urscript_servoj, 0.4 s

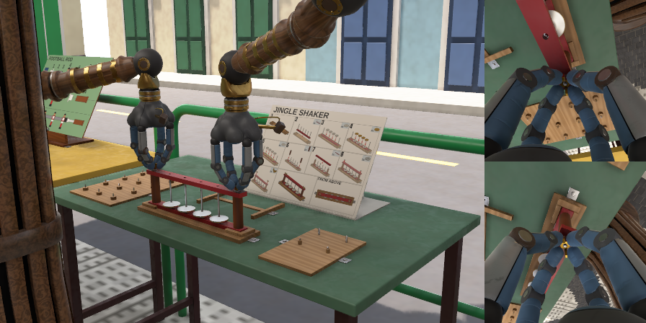R joints 63 70 -132 123 48 -70 -81, 418 -231 137, -1 1 -100, -92 39 1, 15, tips 0 -17 179, 16 0 179, 0 17 179, -17 0 179. L joints 74 30 -120 120 26 -103 79, 421 100 136, 0 1 -100, -91 -40 -1, 14, tips 0 17 179, 17 -1 180, 0 -16 179, -18 0 179. Torso joints 616. Base. Camera -557 -1135 520, 72 65 -24, 67 -74 -2
servoj([1.1033, 1.2154, -2.3039, 2.1549, 0.8343, -1.2284, -1.4204]) # right
rq_move(236) # right
set_thumb([0.000, -0.017, 0.179]) # right
set_index([0.016, 0.000, 0.179]) # right
set_middle([0.000, 0.017, 0.179]) # right
set_ring([-0.017, 0.000, 0.179]) # right
servoj([1.2974, 0.5213, -2.1011, 2.0947, 0.4461, -1.7904, 1.3866]) # left
rq_move(237) # left
set_thumb([0.000, 0.017, 0.179]) # left
set_index([0.017, -0.001, 0.180]) # left
set_middle([0.000, -0.016, 0.179]) # left
set_ring([-0.018, 0.000, 0.179]) # left
set_torso([0.616])
set_base([0.000, 0.000, 0.0000])

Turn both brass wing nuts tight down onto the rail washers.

servoj([1.3087, 0.9902, -2.2188, 2.1556, 0.7363, -1.4494, -0.7245]) # right
rq_move(238) # right
set_thumb([0.000, -0.016, 0.178]) # right
set_middle([-0.001, 0.016, 0.178]) # right
servoj([1.0714, 0.7645, -2.0987, 2.0976, 0.6370, -1.6285, 0.7300]) # left
set_index([0.015, 0.001, 0.179]) # left
set_middle([0.000, -0.017, 0.179]) # left
set_ring([-0.015, -0.002, 0.179]) # left
set_base([0.000, 0.000, -0.0004])
